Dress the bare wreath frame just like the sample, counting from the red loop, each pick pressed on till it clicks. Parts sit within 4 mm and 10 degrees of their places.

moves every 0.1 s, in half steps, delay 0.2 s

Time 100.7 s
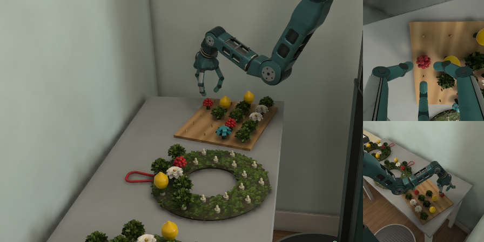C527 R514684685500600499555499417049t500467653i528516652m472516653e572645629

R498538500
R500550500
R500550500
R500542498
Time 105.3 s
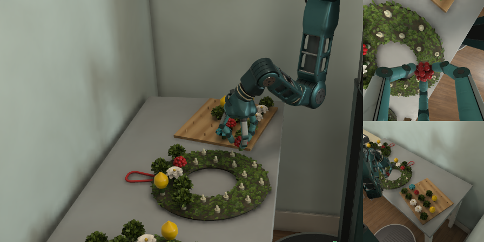C527 R535677564500600500592500462037t500473652i525514652m479512651e592654596

R502492488i469480480m528486484
Ri469480480m528486484
Ri469480480m528486484
Ri468479480m528486484
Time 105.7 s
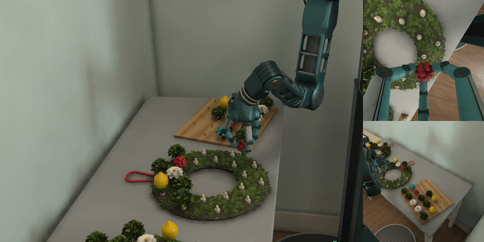C527 R536676557500600501594501465037t500474651i525514652m479512651e590653592

R500510500i468479480m528486484
R500526498t501523489i468479479m528486484
R500542498t501523489i468479479m528486484
R500550498t501523489i468479479m528487484
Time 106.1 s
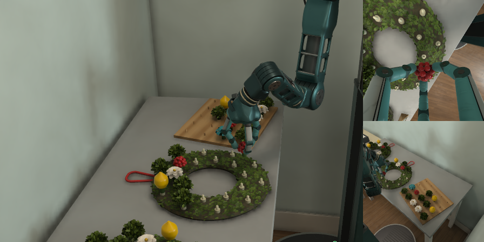C527 R536677557500600500594500465037t500474651i525515652m479512651e590653593

R500550500t501523489i468479479m528487484
R500540500t501523489i468479479m528487484
R500530500t501522489i467478478m528487484
R500522500t501522489i467478478m528487484
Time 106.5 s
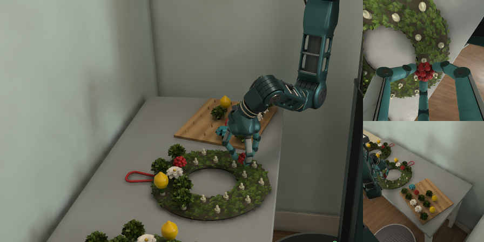C527 R536688557500600501594500465037t500475651i526515652m479512651e594654596

R500514500t501522489i467478478m528487484
Rt501522490i467478479m528487485
Rt501522490i468479480m528488485
Rt501521490i469479480m529487484
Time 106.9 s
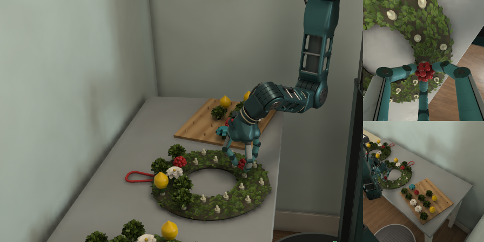C527 R536691557500600501594500465037t500475651i525515652m478513651e594654597

Rt501521490i468479480m530487484
R500498500t501521490i468479480m530488484
R500494500t501521490i468479479m529488483
R498494500t501521490i468479479m529488484
R496496501t501521490i468479479m529488484
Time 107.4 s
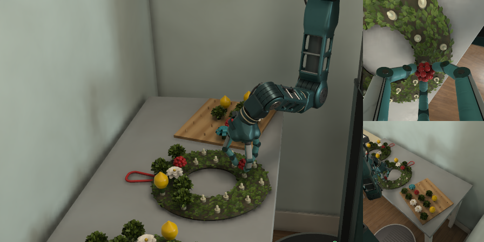C527 R536691557500600500594500465037t500475651i525515652m478513652e594654597

Rt501521490i468480479m529488484
R499500496t501521490i468480479m529488484
Rt501521490i468480479m529489484
R502500498t501521490i468480479m529489484
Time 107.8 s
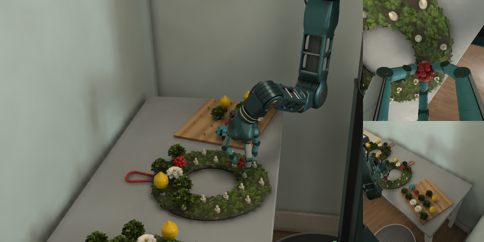C527 R535690557500600500594500465037t500475651i525515652m478513652e594654597

R504500499t501521490i468480479m529489484
Rt501520490i468480479m529489484
R502502502t501520490i468480479m529489484
R501500504t501520490i468480479m529489484
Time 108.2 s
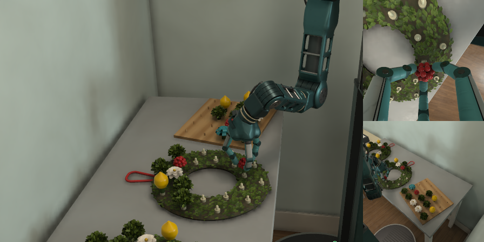C527 R536690556500600501594500465037t500475651i525515652m478513652e594654597

R499500504t501520491i468480479m529490485
R496500502t501520491i468480479m529490485
Rt501520491i468480479m530490485
R496500499t501520491i468480479m530490485
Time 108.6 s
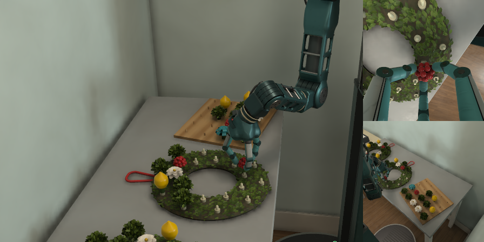C527 R536690557500600500594500465037t500475651i525515652m478513652e594654597

R498502498t501520491i467480479m529490485
R500506498t501520491i467480479m529490485
R502506498t501520491i467480479m529491485
Rt501520491i467480479m529491485
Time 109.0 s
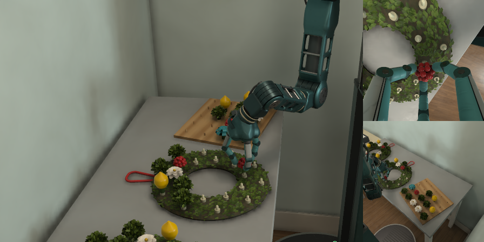C527 R536691557500600500594500465037t500475651i525515652m478513652e594654597

Rt501520491i467480479m529491485
Rt501520491i467480479m529491485
Rt501520491i467480479m529491485
R500494500t501520491m529491485
R500480500t501519491i467480478m529491485
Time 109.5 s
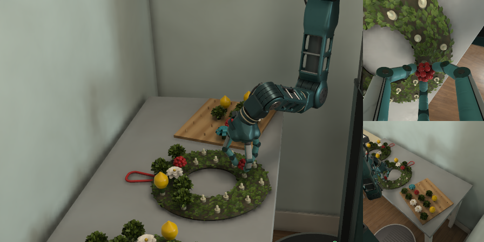C527 R536691557500600501594500465037t500475651i525515652m478513652e594654597

R500464500t501519491i467480478m530492485
R500450500t501519491i467480478m529492485
R500452502t501519491i467480478m529492485
R501458504t501519491i467480478m529492485
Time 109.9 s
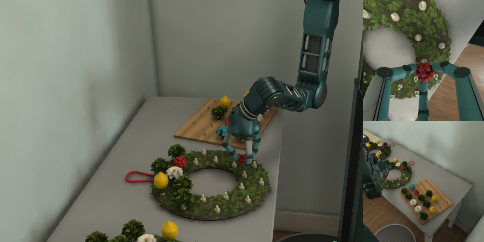C527 R536686557500600500594500465037t500475651i525515652m478513652e594654596

R501468504t501519491i467480478m530492485
R500478502t501519491i467480478m530492485
R500488500t501519491i467480478m530492485
Rt501519492i467480478m529492485
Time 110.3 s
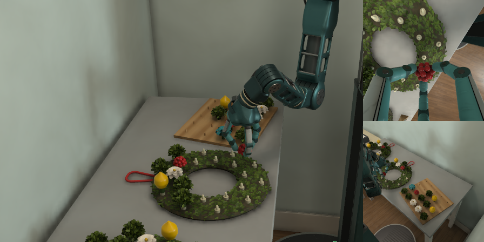C527 R536678557500600500594500465037t500475651i525515652m478513652e591653593

Rt501519492i467480478m529493485
Rt501519492i467480478m530493485
Rt501519492i467480478m529493486
R500510500t501519492i467480478m529493486
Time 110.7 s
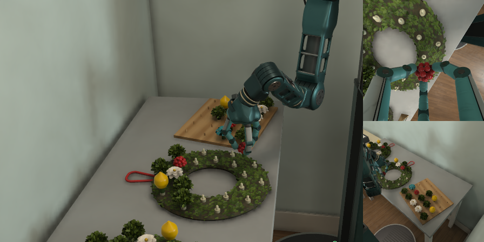C527 R536677557500600500594500465037t500475651i525515652m478513652e590653593

R500526498t501519492i467480478m529493486
R500542498t501519492i467480478m529493486
R500548500t501519492i467480478m529493486
R500544500t501519492i467480478m529494486
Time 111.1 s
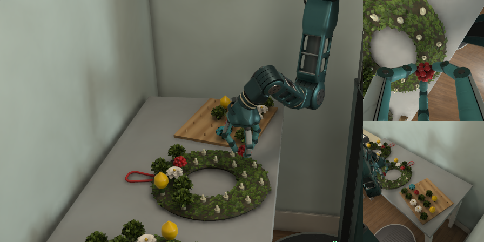C527 R536680557500600501594500465037t500475651i525515652m478513652e591653593

R500536500t501518492i467480478m529494486
R502530500t501518492i467480478m529494486
R500524500t501518492i467480478m529494486
R500516500t501518492m529494486
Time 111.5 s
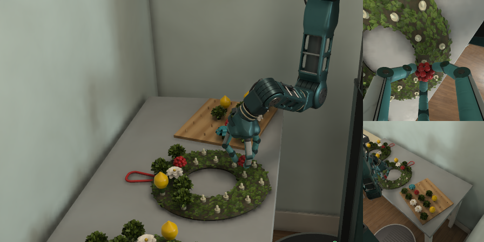C527 R536689557500600501594500465037t500475652i525515652m478513652e594654596

Rt501518492m529494486
Rt501518492m529494486
Rt501518492m529495486
Rt501518492m529495486
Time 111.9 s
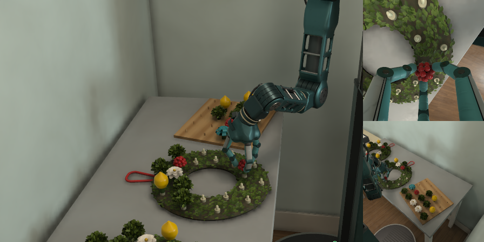C527 R536692557500600500594500465037t500475652i525515652m478513652e594654597

R500504500t501518492m529495486
R500514500t501518492m529495486
R500518500t501518492m529495486
R500518500t501518492m529495487
R502518500t502518492m529495487
Rt502518492m529496487
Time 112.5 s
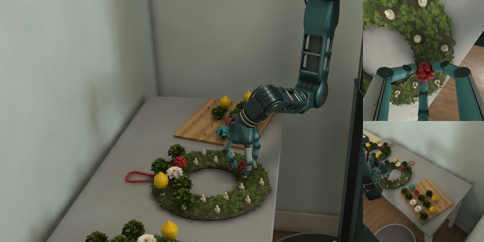C527 R535694557500600500594501465037t500475652i525515651m478513651e595654597

R502514500t502518492m529496487
R502506500t500523488i469482483m529483482
R502500500
R502496500
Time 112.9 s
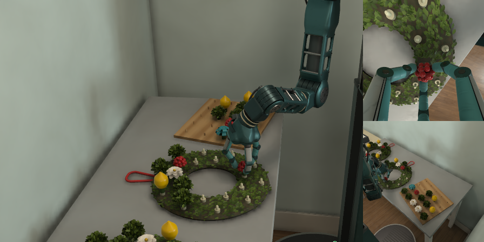C527 R535694557499600500594501465037t500475652i525514651m478513651e595654598

R502494500
hold
hold
hold
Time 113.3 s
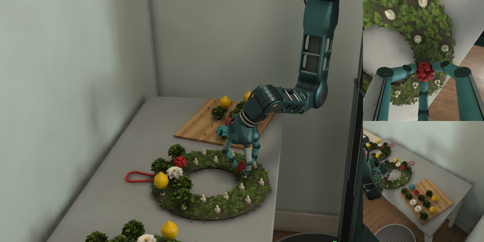C527 R536694557500600501594500465037t500475651i526515652m478513651e595654597

R500498500t500519491i472484485m525486486
Rt500508497i487493496m511494496
R500500500t500499500i500500501m500500501
R500498500t500499500i501500500m499500500
R500484500t500499499i501501499m499501499
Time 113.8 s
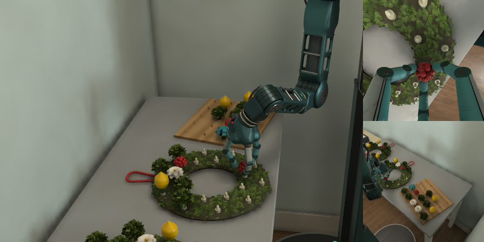C527 R536693557500600500594500465038t500475652i526515652m478513652e595654597

R499468504t500498499i501501499m499501499
R497458521500502500500t500495500i503502500m496502500
R494458545500506500500t500489501i508504501m491505501
R489470574500508500500i506503501m491505501
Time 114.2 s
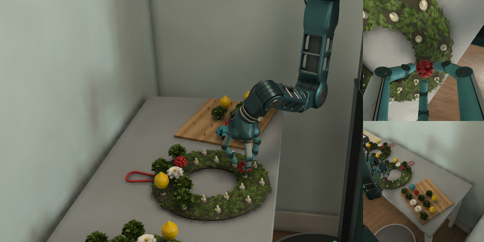C527 R535689557500600500594500465043t500472651i528516652m476514651e594654597

R484484595500512500500i503502500
R483496605500514500500t500497500
R482500607500514500500
R482500607502512500500
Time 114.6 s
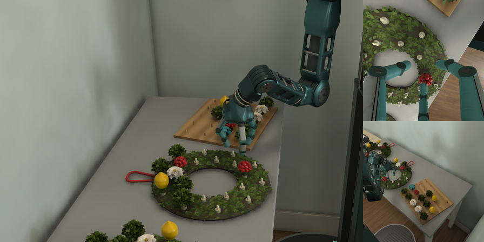C527 R533684574500600500591500458060t500462652i534519652m467519652e596654601

R481500605502512500500
R483500605502512502500
R483500605502514502500
R482500599502514500500
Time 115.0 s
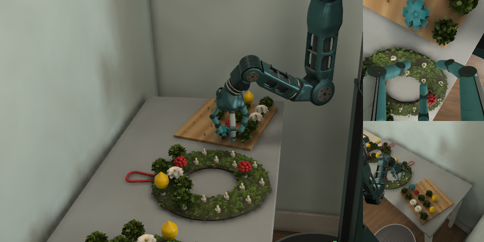C527 R529684599500600500586500449062t500461652i534519652m467519652e602654604

R483500589500512500500
R487500572500508502500
R493500553502506502500
R496498529
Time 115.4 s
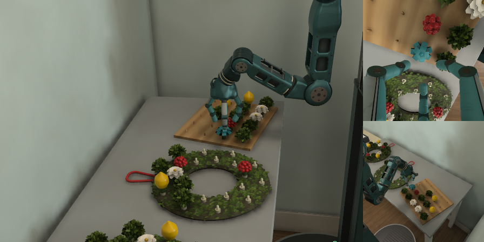C527 R526684618500600499581500442062t500461652i534519652m467519652e599654604

R497498510502502500500
hold
hold
R502518498
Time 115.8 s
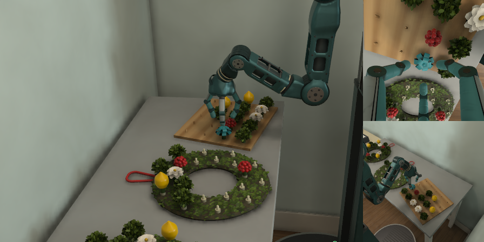C527 R525683622500600500580500441062t500461652i534519652m467519652e598654604

R502538500
R502550500
R500550500
R500542500
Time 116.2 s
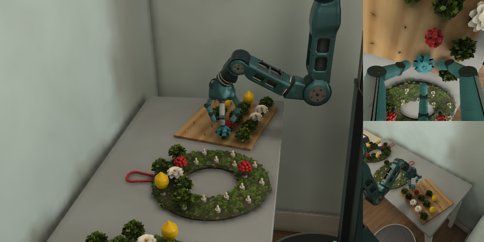C527 R525688621500600500580500441062t500461652i534519652m467519652e600654604

R500530500
R500516500
hold
hold
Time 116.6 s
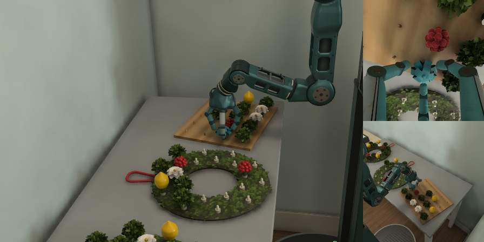C527 R525696621500600500580500440062t500461652i534519652m467519652e603654604

hold
Rt500504500i496498500m504498500
hold
Rt500504500i496498500m504498500
Rt500504500i496498500m504498500
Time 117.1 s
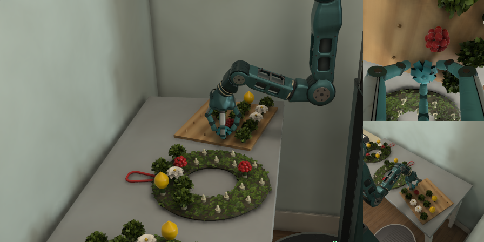C527 R525697621500600500580500440058t500463652i532519652m468518652e603654604

Rt500501500i499499500m502499500
Rt500503499i495497498m505497498
hold
Rt500504499i494497498m506497498
Ri495497499
Rm505497499
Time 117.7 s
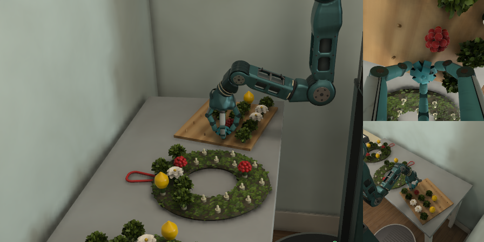C527 R525697621500600500580500441053t500465652i530517652m470517652e603654604

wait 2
R500492500
R500478500
R502462498
R503450492500498500500
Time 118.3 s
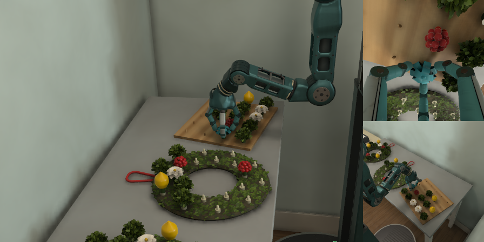C527 R525695621500600500580500441052t500465652i529517652m471517652e603654604

R507440475500494500500
R514434452500490500500
R521440427500486498500
R526454408500482498500
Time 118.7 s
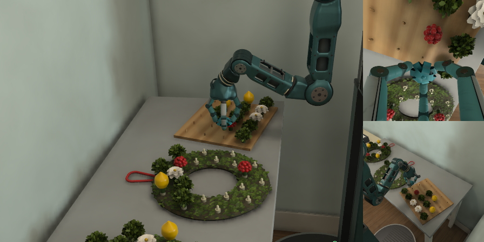C527 R526684618499600501582501443052t500466652i529517652m471517652e601654604

R531472395500480498500
R532488391498478498500
R532496389498478498500
R532500389498478500500
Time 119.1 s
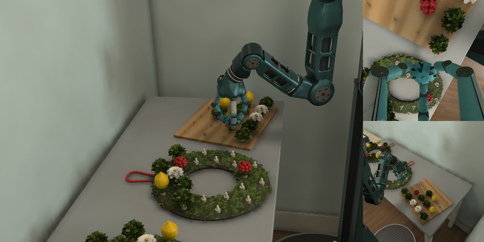C527 R532676598500600501589501454051t500466652i529517652m471517652e601654604

R532500389498478500500
R532502389498478498500
R532502389500478498500
R530502391500478498500
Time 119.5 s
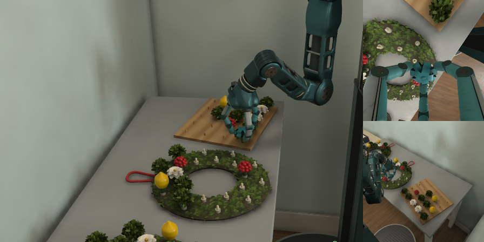C527 R539675576499600501595501469051t500466652i529517652m471517652e600654604

R528502402498480498500
R524500418498484498500
R518500439498488500500
R512500454498490500500
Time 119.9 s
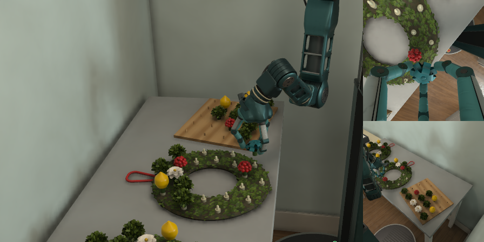C527 R545676554500600501599500483051t500466652i529517652m472516652e595654597

R508500471
hold
Ri497497499m503497499
Ri497497499m503497499
